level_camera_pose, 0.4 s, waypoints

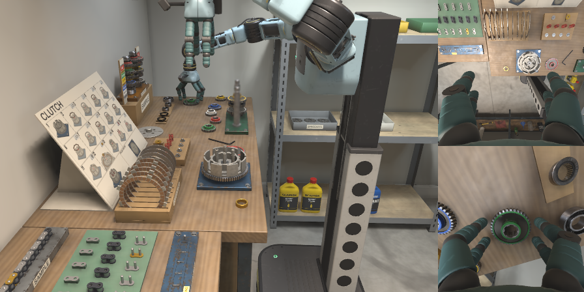R -134 533 1693, 0 100 0, -90 0 43, 74, tips 19 -45 131, 19 45 131, -19 45 131, -19 -45 131. L -43 174 881, 0 100 0, 6 0 100, 112, tips 19 66 131, 19 -66 131, -19 -66 131, -19 66 131. Base. Camera 561, 0 42 91, 100 0 0
R466633673500600500410500543074t500500500i500500500m500500500r500500500 L489544470500600500506500600112t500500500i500500500m500500500r500500500 B500500500

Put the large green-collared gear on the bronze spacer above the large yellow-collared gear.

R466637673500600500409500541047t500525496i500464492m500464492r500536492
